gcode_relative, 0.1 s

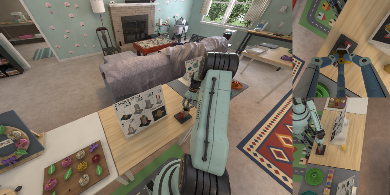R 318 -394 142, -17 17 -97, 99 6 -16, 13, tips 0 -15 146, 13 7 146, -13 7 146. Base. Camera 39 168 784, 60 -36 -71, -52 -86 0

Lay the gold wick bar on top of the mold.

G91 G1 X0.0 Y0.0 Z-2.2 A0.0 B0.0 C0.0 S0.2
